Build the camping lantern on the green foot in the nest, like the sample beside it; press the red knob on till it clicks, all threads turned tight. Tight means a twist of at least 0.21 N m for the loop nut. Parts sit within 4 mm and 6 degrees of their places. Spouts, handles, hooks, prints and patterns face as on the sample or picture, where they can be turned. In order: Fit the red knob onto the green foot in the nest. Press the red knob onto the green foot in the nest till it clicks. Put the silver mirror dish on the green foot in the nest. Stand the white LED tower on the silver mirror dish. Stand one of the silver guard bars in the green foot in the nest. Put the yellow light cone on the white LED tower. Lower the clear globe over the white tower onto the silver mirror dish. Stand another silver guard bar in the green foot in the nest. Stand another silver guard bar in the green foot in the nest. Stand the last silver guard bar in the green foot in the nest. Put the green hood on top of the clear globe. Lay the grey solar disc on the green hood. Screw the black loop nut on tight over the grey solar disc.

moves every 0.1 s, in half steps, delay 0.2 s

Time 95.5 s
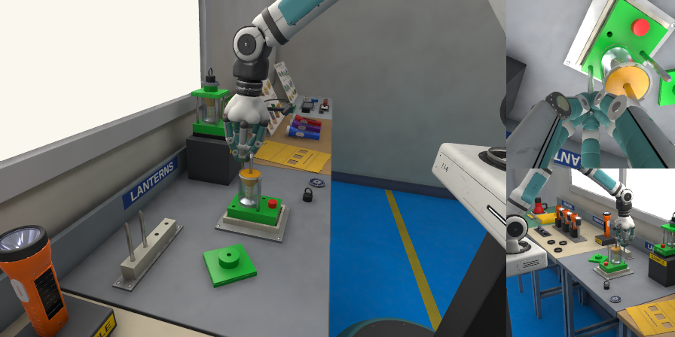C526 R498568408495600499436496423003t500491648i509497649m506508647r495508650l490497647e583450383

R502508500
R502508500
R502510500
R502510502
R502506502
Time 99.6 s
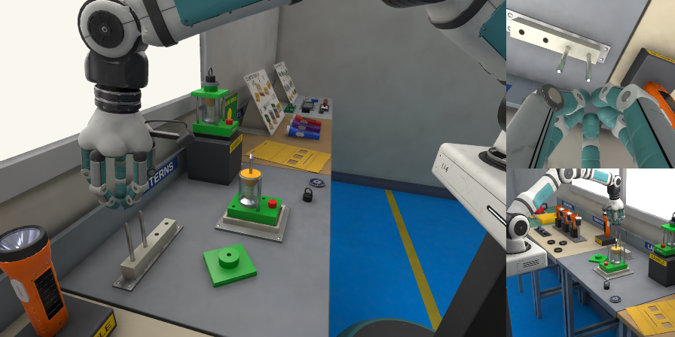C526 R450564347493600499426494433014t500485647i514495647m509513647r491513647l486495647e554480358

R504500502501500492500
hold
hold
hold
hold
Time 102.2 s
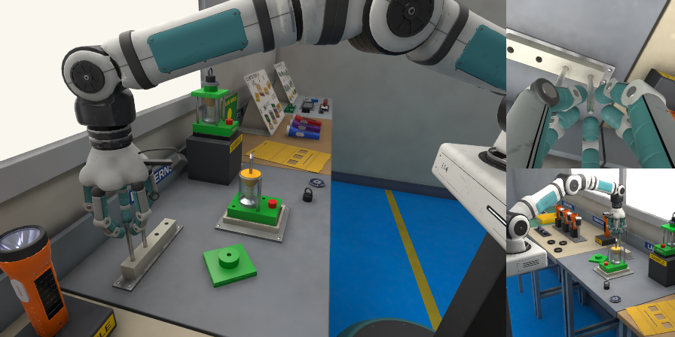C526 R450578348500600499426500433020t500483647i518494647m511515647r489515647l482494647e549491358

Rt500506500i495502500m496495500r504495500l505502500
Rt500506500i494502500m496495500r504495500l505502500
Rt500506499i494502499m496494499r504494500l506502499
Rt500501498i492502500m499498498r502497499l507502499
Rt500501498i491503501m499498498r501498498l509502501
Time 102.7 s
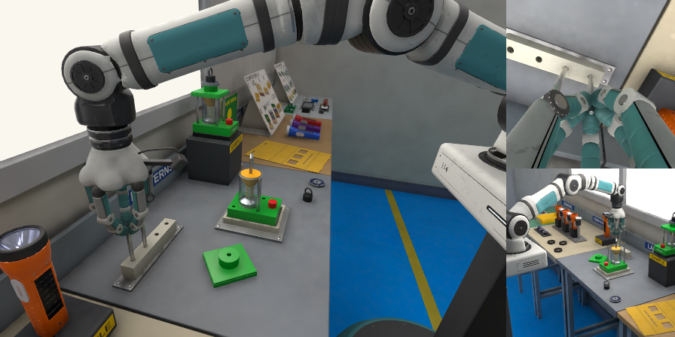C526 R450578348500600499426500433006t500490648i512496648m507510648r494509648l488497648e549491358

Rt500505497i494502498m496495497r504493496l509502499
Rt500509497i491503492m493491495r507490494l508503493
Rt500511495i486504488m491487492r510486491l513505488
Rt500508496i490504491m493491494r507490494l509503491
Ri490503493
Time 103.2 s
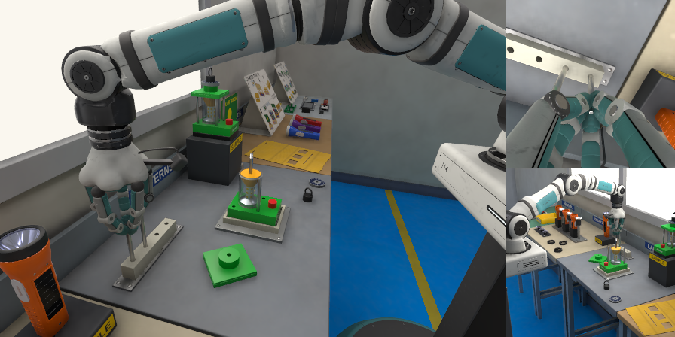C526 R450578348500600499426500433003t500491648i509497649m506508648r494508649l491497649e549491358

Rl508503494
hold
hold
R504480500
R504462500
R504438502500502500500
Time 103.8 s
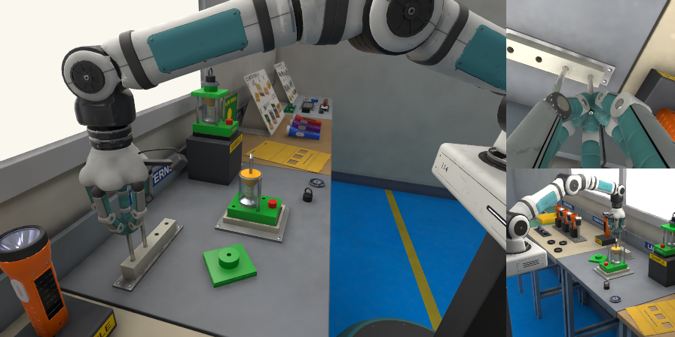C526 R450578348500600499426500433003t500491648i509497647m506508648r494508649l491497647e549491358

R510424505500504500500
R534436518500512500500
R563460531500520500500r508490493l508504496
R580478539500524500500
R588488542500524500500t500508496m493490493r509489492l509504495
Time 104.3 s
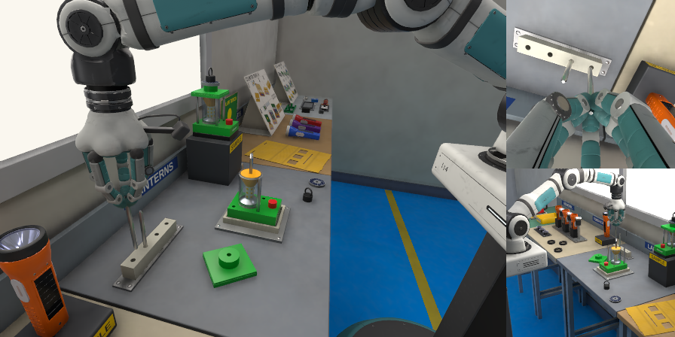C526 R455563350500600500422500438003t500491648i509497647m506508648r494508649l491497647e556476360

R590492544500526500500t500509495i488503493m492489493r510488492l510504494
R587494548500530498500t500510495i487504492m491488492r510487491l511504493
R581494551500532498500
R575494554500532500500
R568492560500532500500t500509496i489503494m492490493r509488492l508504495
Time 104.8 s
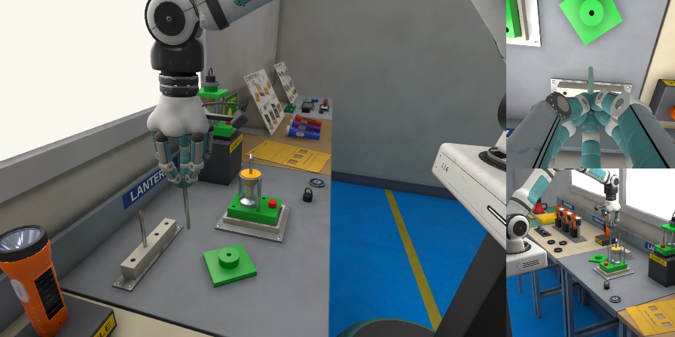C526 R478560363499600500408499460003t500491648i509497647m506508648r495508649l491497647e573455366

R561492565500532498500t500508496i491503495m493491494r508490493l507503496
R550494574500532498500
R538496580500532500500i490503494
R520500577500530500500l507503496
R505506565500526498500
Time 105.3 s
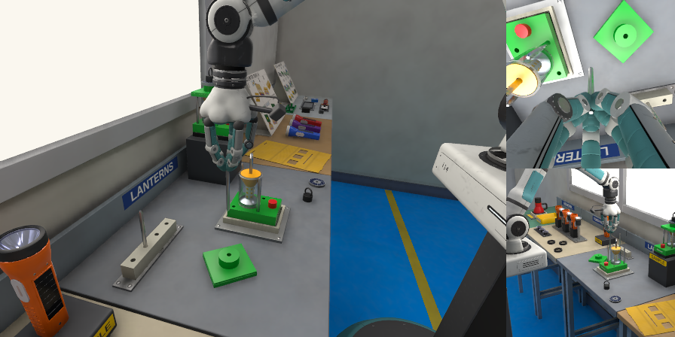C526 R494559381499600500400499490003t500491648i509497647m506508648r495508649l491497647e584448373

R499518542500516498500
R500524518
R502516504
hold
hold
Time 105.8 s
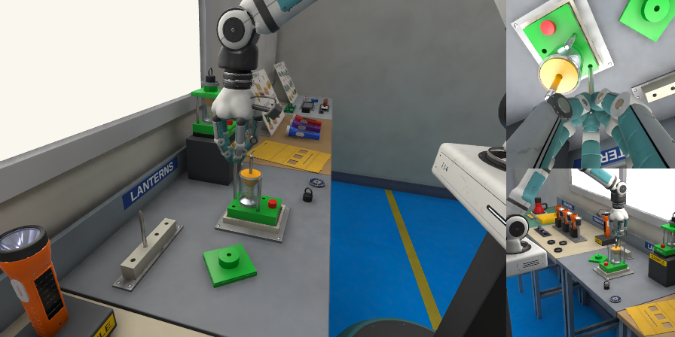C526 R495563393500600499400500506003t500491648i509497647m506508648r495508649l491497647e582450377

R502498500
R502502500502500502500
R502508500
R502510500504500502500
R502510500
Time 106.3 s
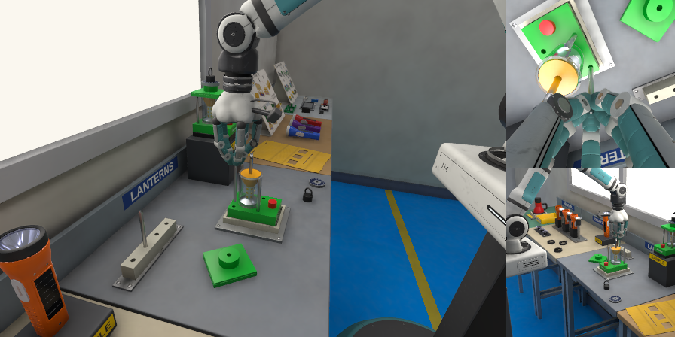C526 R494564393499600500400499506003t500491648i509497647m506508648r495508649l491497647e582450376

R502508500502500502500
R502508502
R502508502t500508495m492491493r509489492l506503496
R502510502
R502510502
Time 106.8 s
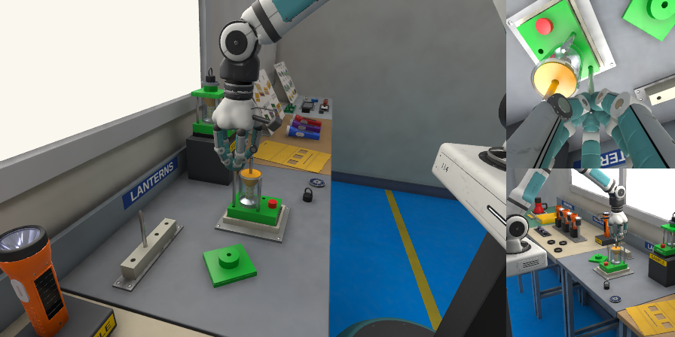C526 R494567393498600502400498506003t500491648i509497647m506508648r495508649l491497647e581450376

R504510502
R504510500
R502510500
R502508500
R502508502
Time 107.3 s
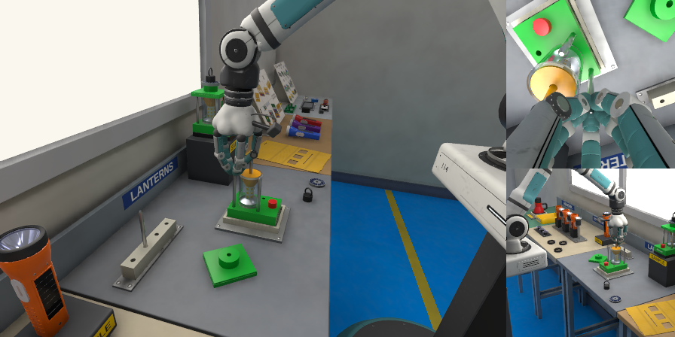C526 R494570393498600502400498506003t500491648i509497647m506508648r495508649l490497647e579451376

R502506502
hold
hold
Rt500508496i492503495m493492494r508490493l505502497
R502500500t500503498i496501498m497496498r504495497l502501499
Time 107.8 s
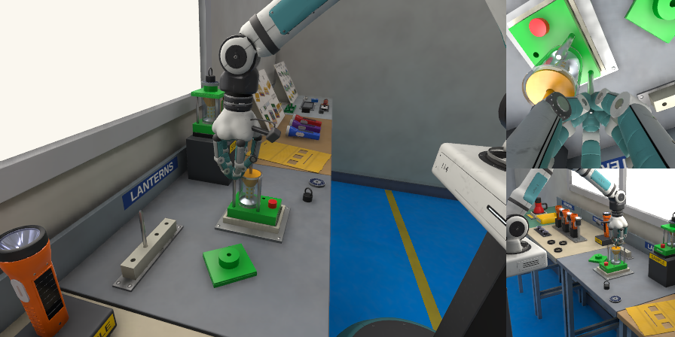C526 R494572393498600502400498506003t500491648i509497647m506508648r495508649l490497647e579452377

Rt500499500i500499500m501500500r500500499l499500500
Rr500501500
Ri501500500m500501500r500501500
Rt500499499m500501499r500501499l499500499
Rt500498499i502500499m501502499r499501499l498499499
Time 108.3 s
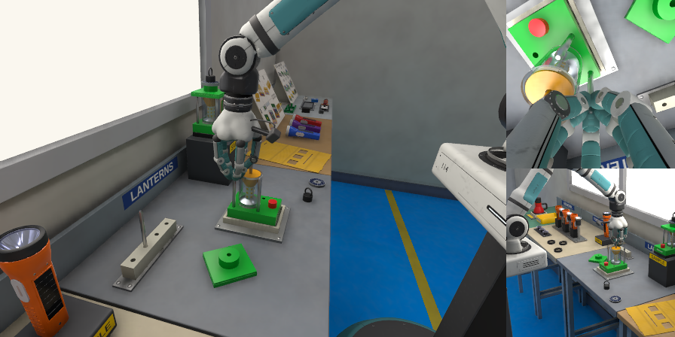C526 R494572393498600502400498506006t500489648i511496648m507509649r494510649l489497647e579452377

R504496500t500495500i504498499m503505499r496505499l495498500
R502480500502500502500t500496500m502504499r496504499
R498464498501500506500i502499500m501502500r498502499l498499501
R484460484500498514500t500500499r500500499l501500500
R465466468502496522500m500499500l501500500
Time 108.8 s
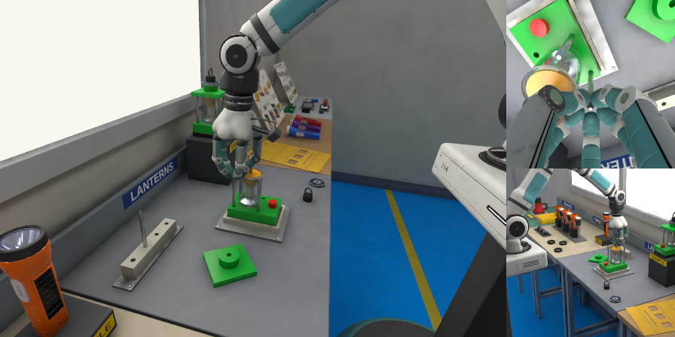C526 R494570392496600503400496506016t500485647i514495647m509513647r491513647l485495647e581450376

R445476452503494528500
R432486442503492532500r500499500
R426492438501492532500
R424492438499492530500
R424490438497494526500
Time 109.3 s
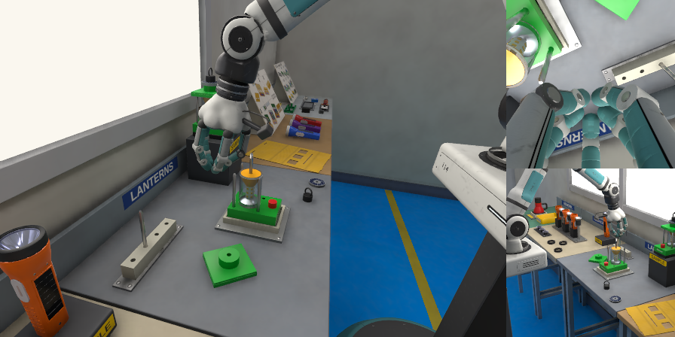C526 R480563380473596504404473501015t500485646i515495647m509513647r491513647l486495647e582449370

R424490438498494520500
R424492438497494510500
R430494442496496500500
R450500462498498486500
R474504481499498474500
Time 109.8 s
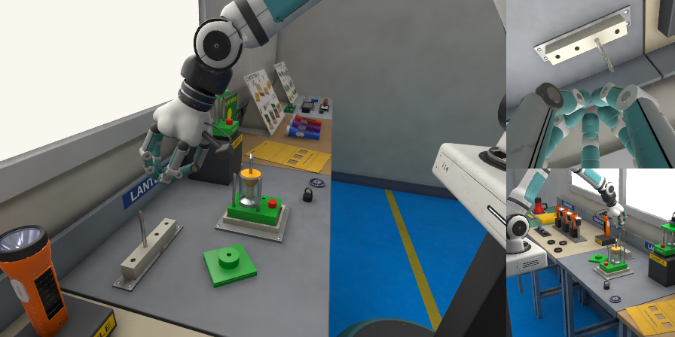C526 R458561362458591499409458497014t500485646i515495647m509513647r491512647l486495647e573456365

R489508493499498468500
R492508497502498466500
R494510497501500468500
R498510500501500470500
R500506500501500476500
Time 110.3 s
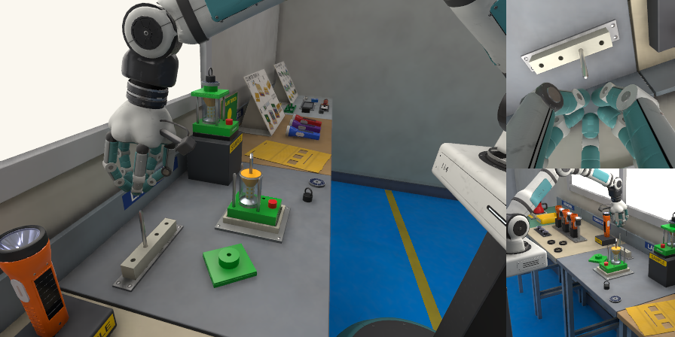C526 R452564357484599500401484495014t500485646i515495647m509512647r491512647l486495647e558472363

R502504502500500484500
hold
hold
hold
R502516500t500497500i503499499m502502499r498503499l497499499
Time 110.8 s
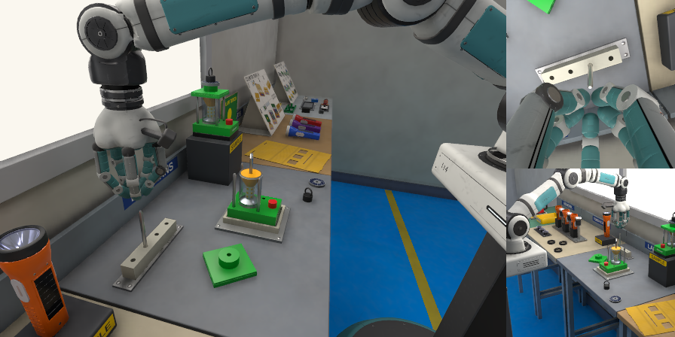C526 R452565357500600500400500495014t500485646i515495647m509512647r491512647l486495647e553482363

R502536500t500495500i504499499m503504499r497504499l495499499
R504546500r497504500l496499500
R504544502
R504534502
R502522502
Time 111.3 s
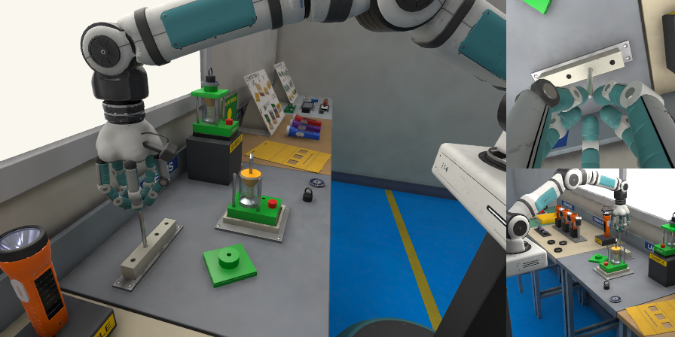C526 R452574357500600500400500495023t500481646i518494646m512516646r489516646l482494646e551485363

R502508500
hold
hold
R502498502
Rt500502500i499500500m499499500r501499500l502500500
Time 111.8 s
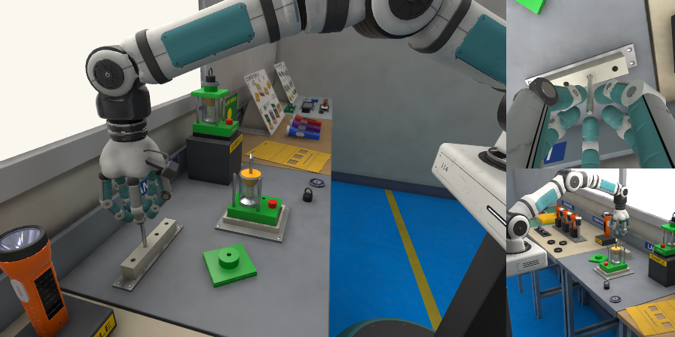C526 R452578357500600500400500495024t500480646i519494646m512516646r488516646l481494647e551486362

Rt500505500i496501500m497497500r503496500l505501500
Rl505502500
Rt500505500i496501500m497496500r503496500l505502500
Rt500505500i496501500m498496500r503496500l505502500
Rt500505500i496501500m498496500r503496500l506502500
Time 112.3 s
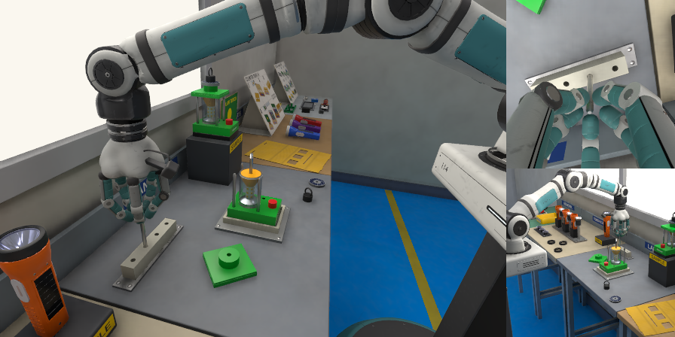C526 R452578357500600500400500495015t500485647i515495646m510513646r491513647l486496647e550486363

Rt500505500i496502500m497496500r503496500l506502500
Rt500505500i495502500m497496500r503495500l507502501
Rt500506500i495502500m497496500r503495500l507502501
Rt500501499i493502500m499499499r503496501l505501500
Rt500504497i495501497m496495497r504495496l509502495
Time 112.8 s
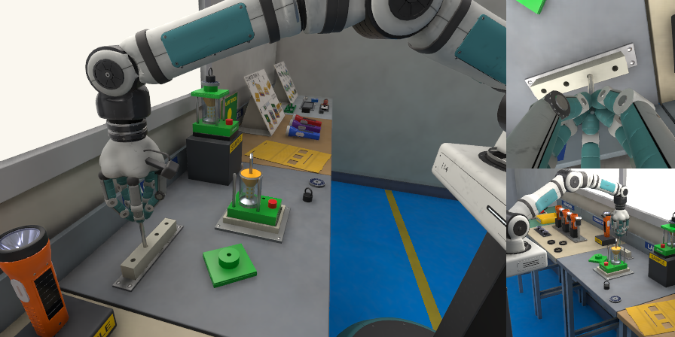C526 R452578357500600500400500495005t500491648i511497648m507510648r493509648l491497650e551486362

Rt500508495i491503493m493491493r507491492l513504491
Rt500510494i488504491m492489492r509489490l516505489
Rr508489491l515504490
Ri489504493
Rm493491493r507489492
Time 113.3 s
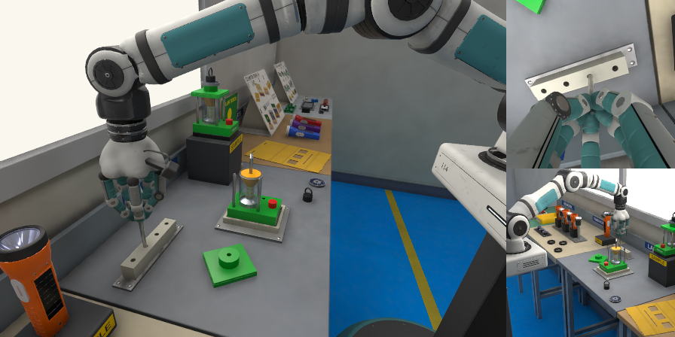C526 R452578357500600500400500495003t500492647i510497647m507509647r495508647l492498649e550487363

hold
R504494502
R504480502
R502460502
R504434502
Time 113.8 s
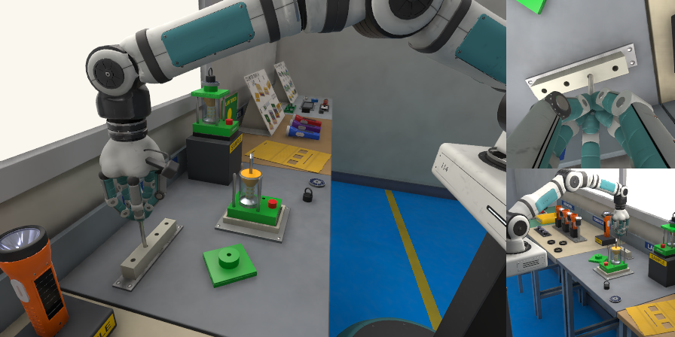C526 R452577357500600500400500495004t500492647i510497647m507509647r494508647l492498649e551486363

R510414505498504500500
R528412521498510500500
R548422537500516498500
R559428547500520498500m493491494
R565432549500520500500
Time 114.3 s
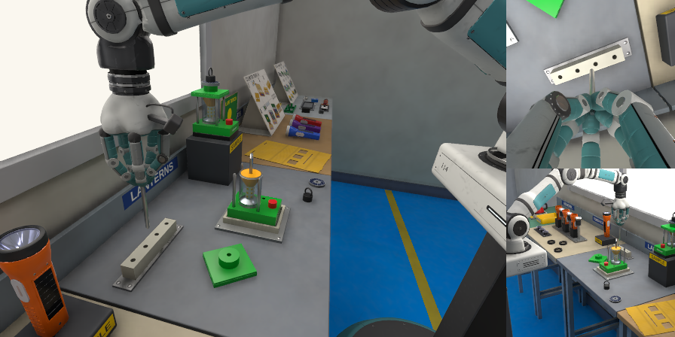C526 R458556361500600500400500502004t500492647i510497647m507509646r494508647l492498649e558473365

R567434549500520500500
R567434549500522498500
R565436549500522498500
R565436549500522500500i490504494
R567436551500524500500l515505492
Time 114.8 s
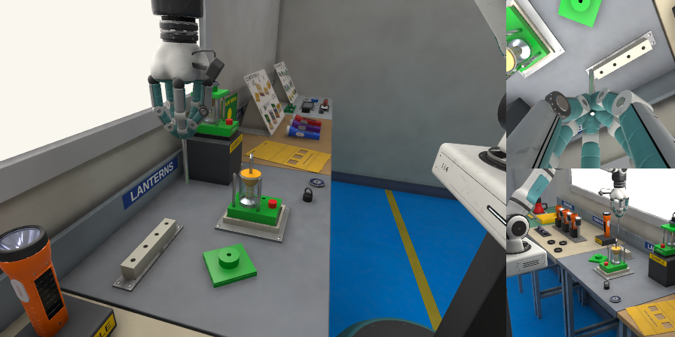C526 R475538375500600500403500522004t500492647i510497647m507509647r494508647l492498649e575454370

R569438552500526498500l515503492
R571442554500528498500l514504492
R573448554500528498500
R576458556500526498500
R578476559500524498500l515504491
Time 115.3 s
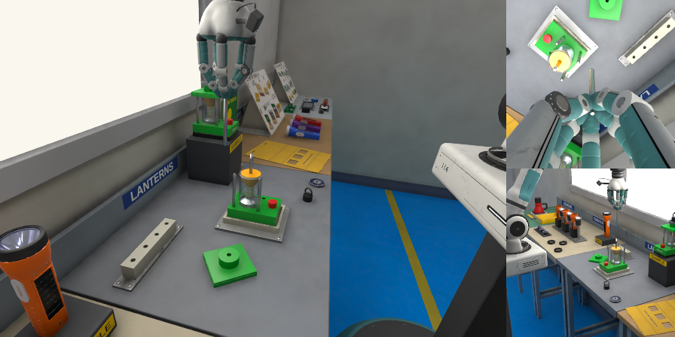C526 R494522390500600500411500546004t500492647i510497647m507509647r494509647l492498649e593443373

R571514552500524500500
R558554542500522500500
R541582531500516498500m494491495
R526594519502510498500
R515598512
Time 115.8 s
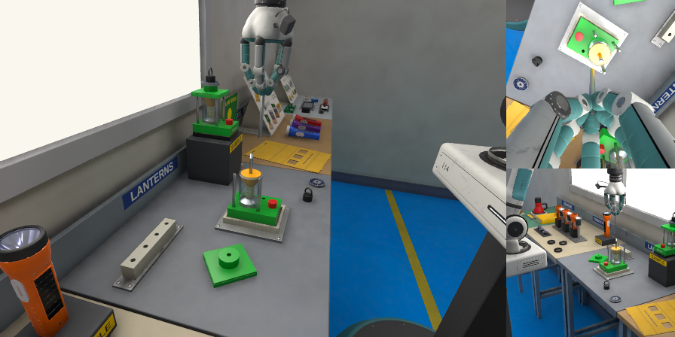C526 R510530403500600499423500563004t500492647i510497647m507509647r494509647l492499649e604439375

R511598507500502500500m493491494r506488492
R510594505i490505494
R506586503
R504564500
R502542500
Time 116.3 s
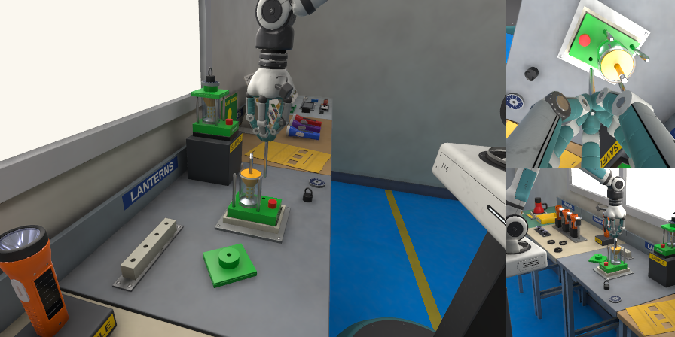C526 R513557404501600500424501565004t500492647i510497647m507509647r494508647l492499649e596442378

R504520500l515505491
hold
hold
Ri491504494l515504491
Rt500506497i493503496m495493496r506491495l512502494
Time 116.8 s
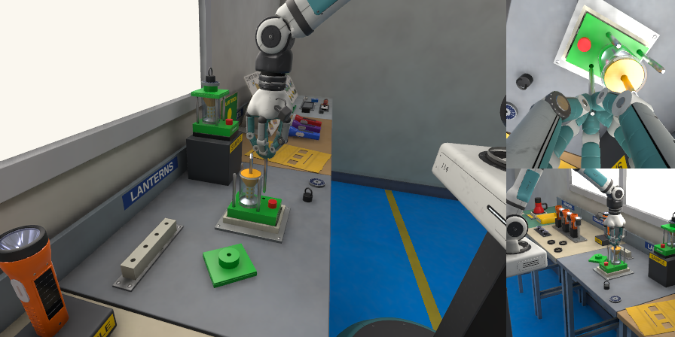C526 R513563404501600500424500565004t500492647i510498647m507509647r494509647l491499649e593443379

R502502500r506492495l511503494
R502508498502502502500i494503496
R502510498l512503493
R504508498502500502500i493503496m495493495r506491494
R504510498
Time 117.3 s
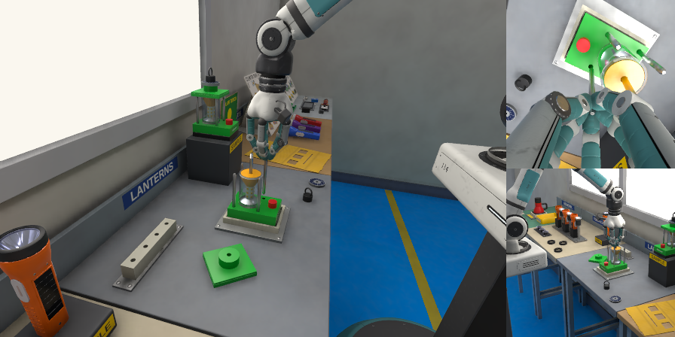C526 R513565404500600501425499566004t500492647i510497647m507509647r494509648l492498649e593444379

R504510498
R502510500
R502508502
R502508502l511503494
R502508500
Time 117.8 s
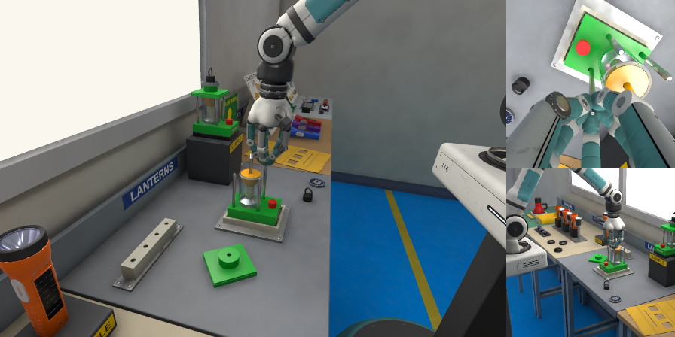C526 R513568404499600501425499566004t500492647i510497647m507509647r494509647l492498649e592444379

R502510500
R502510500r506491494
R502510500
R502510500i494504496
R502506500i493504496
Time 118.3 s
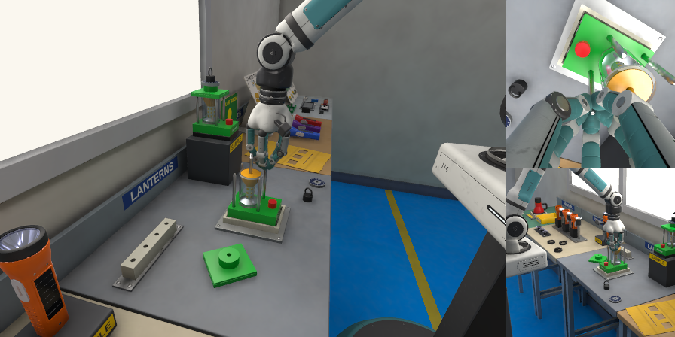C526 R513571404499600501425499566004t500492647i510497647m507509647r494509647l492499649e590445380

hold
hold
R502500502t500505497i495503497m496495497r505493495l509502495
Rt500502499i498501499m499498499r502497498l503501498
R502500500t500500499i501500500m500501500r499500500l500500499
